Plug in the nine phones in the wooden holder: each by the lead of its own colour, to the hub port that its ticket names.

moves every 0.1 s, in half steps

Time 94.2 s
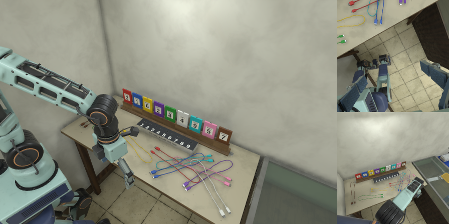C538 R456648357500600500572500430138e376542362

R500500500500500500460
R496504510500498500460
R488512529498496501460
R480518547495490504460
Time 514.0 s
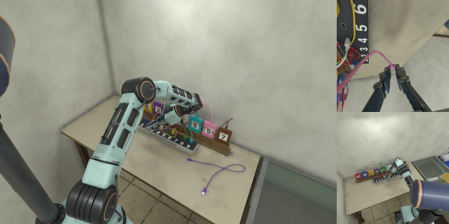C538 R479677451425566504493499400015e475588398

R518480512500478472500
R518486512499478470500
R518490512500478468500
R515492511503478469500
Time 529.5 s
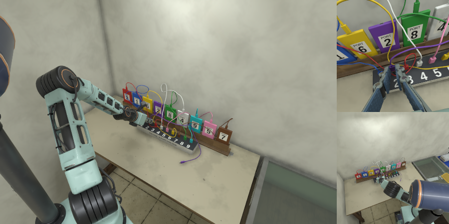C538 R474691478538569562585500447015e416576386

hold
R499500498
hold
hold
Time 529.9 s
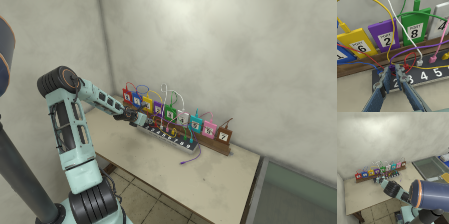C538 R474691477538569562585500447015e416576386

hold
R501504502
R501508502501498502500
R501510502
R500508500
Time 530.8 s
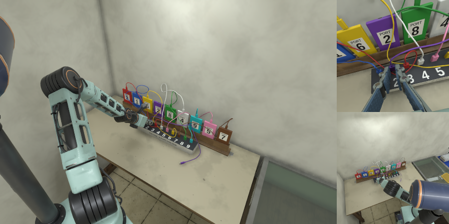C538 R474693478537568563585501448015e417577388

hold
R502512499
R502520499
R502526499
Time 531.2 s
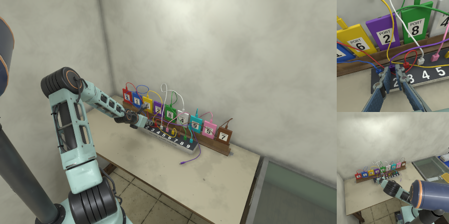C538 R474694478537568564585502448015e417578388

R500528500
R499530498
R499524498
hold
hold
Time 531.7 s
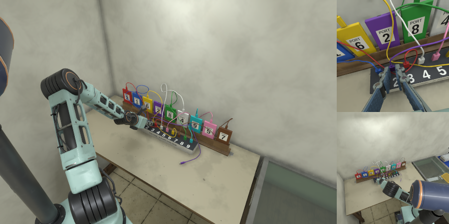C538 R474695478538567564585502448015e416580389

R501514497
R502506499
R502502499
R502498499
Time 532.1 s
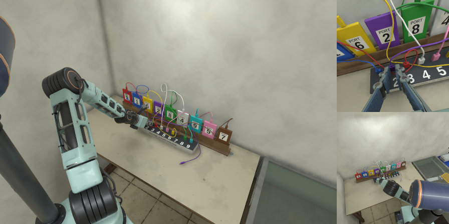C538 R474695478537568563585501448015e418578389

hold
hold
R502498499499500498519
hold
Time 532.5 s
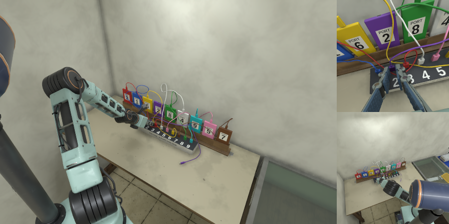C538 R474695478537569562585501448022e418578389

R499498498
hold
R500500500
hold
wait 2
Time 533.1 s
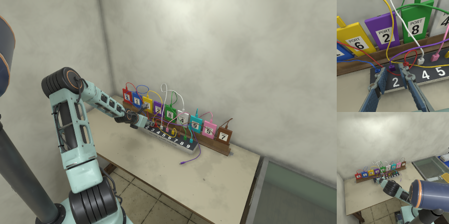C538 R474695478537569562585501448034e417578389

R494490490
R488476477
R492464458497504503500
R504460445490506506500
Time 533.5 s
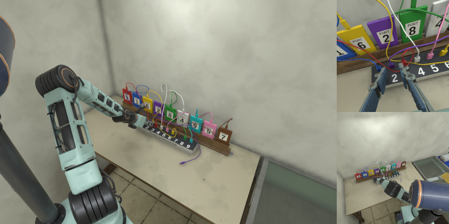C538 R473690473537570561585501447034e416573384

R527466438481510512500
R546476436474514517500
R556486445471516520500
R551492456470516523500
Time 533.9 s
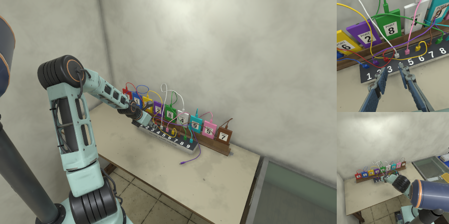C538 R481685460534583545579501439034e429562377

R549494461470514523500
R548496464473514524500
R547496466474516526500e559504513
R546496469476516525500
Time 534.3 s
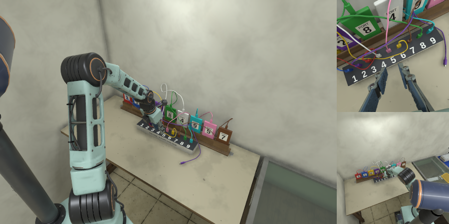C538 R491684452522595523572501430034e443560378

R543498468476516525500
R543500468476516527500
R543500468476516527500
R543502468479516528500
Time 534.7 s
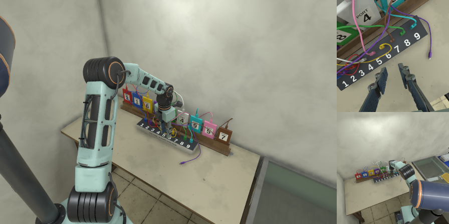C538 R501683445504600504563500422034e455564383

R543502468479514528500
R547500466479516528500
R546500464480516530500
R545502462482516531500
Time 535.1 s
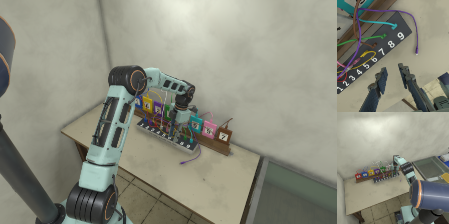C538 R511683438482598489553500415034e471574389

R549502461484516530500
R552504458484516530500
R556508452485514532500
R557512449487514531500
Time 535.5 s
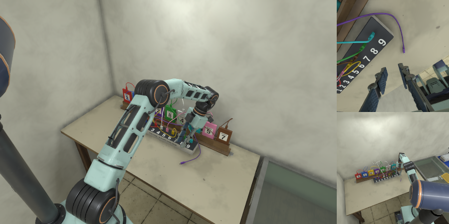C538 R522684429458589480543500410034e489587391

R553526449488514529500
R542538453490512523500
R520544470494506513500
R504540488
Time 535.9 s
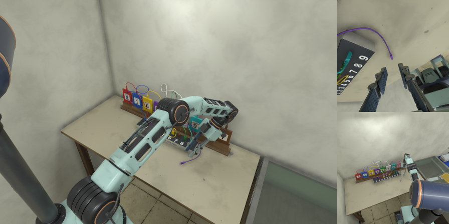C538 R531691420442579478535500406034e505603388

R495524498500500500500
R497510499
hold
hold
